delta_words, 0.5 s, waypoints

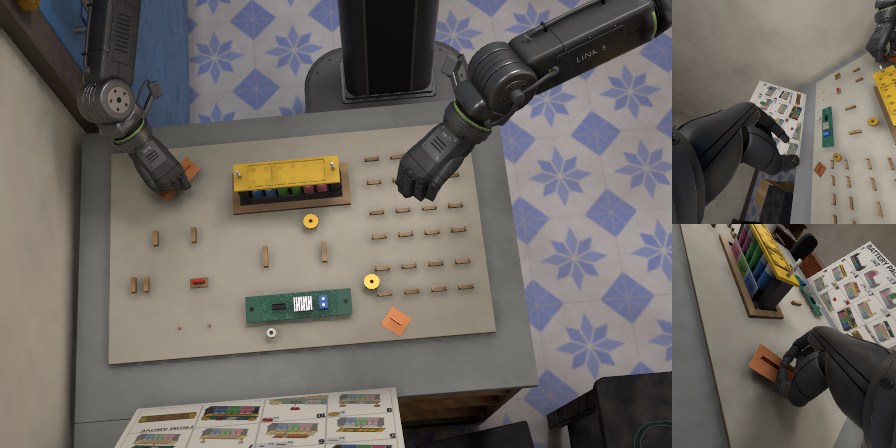R -353 1339 541, 2 100 -2, 66 -3 -75, 0, tips 15 32 90, 16 44 91, 6 38 55, -8 36 48, -18 34 44. L 52 1082 422, -10 98 -20, 79 20 58, 11, tips 12 -23 105, 13 -56 106, 5 -37 62, -8 -34 55, -18 -33 50. Base. Camera 1364, -5 95 32, 100 6 0

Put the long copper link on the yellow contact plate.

R right 17 up 78 near 1 cw 9t500503498i500497498m500500500r500499501l500500500 L right 0 open 1t500500500i500500500m500500500r500500500l500500500 B500500500
